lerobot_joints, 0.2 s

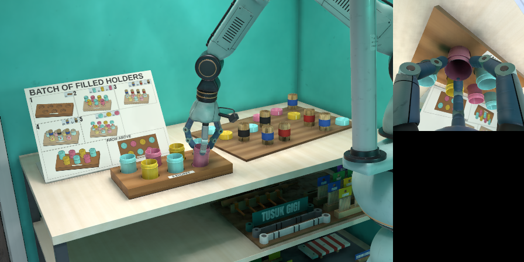R joints -43 39 101 -13 28 -43, 393 376 90, 13 8 -99, -12 99 6, 41, tips 0 -28 147, 25 14 146, -25 14 146. Torso joints 302. Base. Camera -816 958 602, 86 -40 -33, -44 -90 -5
{"j1.pos": -43.4, "j2.pos": 39.1, "j3.pos": 100.7, "j4.pos": -12.7, "j5.pos": 27.9, "j6.pos": -42.8, "grip.pos": 29, "thumb_x.pos": 0.0, "thumb_y.pos": -28.4, "thumb_z.pos": 146.6, "index_x.pos": 24.6, "index_y.pos": 14.4, "index_z.pos": 146.3, "middle_x.pos": -25.4, "middle_y.pos": 13.9, "middle_z.pos": 146.3, "t1.pos": 302.1, "forward.pos": 0.0, "left.pos": 0.0, "turn_left.pos": 0.0}

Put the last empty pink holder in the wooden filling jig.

{"j1.pos": -43.3, "j2.pos": 40.9, "j3.pos": 97.3, "j4.pos": -10.7, "j5.pos": 31.8, "j6.pos": -44.8, "grip.pos": 18, "thumb_x.pos": 0.0, "thumb_y.pos": -17.0, "thumb_z.pos": 142.9, "index_x.pos": 11.6, "index_y.pos": 5.7, "index_z.pos": 141.3, "middle_x.pos": -12.1, "middle_y.pos": 4.5, "middle_z.pos": 140.4, "t1.pos": 302.1, "forward.pos": -0.2, "left.pos": -0.1, "turn_left.pos": 0.0}
